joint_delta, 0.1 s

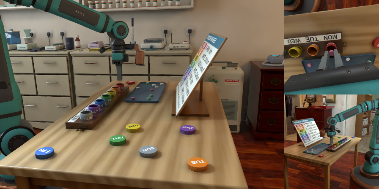R joints -24 -8 121 0 67 33, 503 194 837, 0 0 -100, 17 99 0, 17. Camera 489 -1068 1091, 9 96 -26, 99 -10 -3

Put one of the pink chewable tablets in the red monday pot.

R500499503501498500495
